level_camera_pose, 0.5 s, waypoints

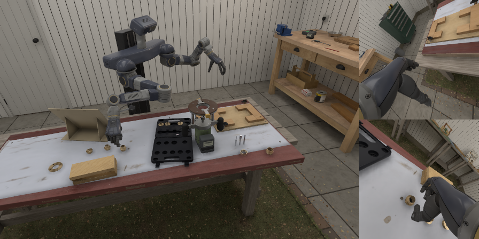R -368 727 896, 0 100 -4, 9 -4 -100, 24, tips 16 20 106, 17 74 107, 6 44 74, -10 40 66, -21 39 59. L 243 610 1565, 0 100 0, -81 0 58, 96, tips 15 12 123, 21 -106 124, 4 -106 125, -13 -107 122, -28 -104 102. Base. Camera 774, -3 55 84, 100 6 0
R408682474500600496509496400024t500500500i500500500m500500500r500500500l500500500 L561653641500600500419500558096t500500500i500500500m500500500r500500500l500500500 B500500500

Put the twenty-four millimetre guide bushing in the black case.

R410691474500600496509496400019t500503500i500495500m500499499r500501500
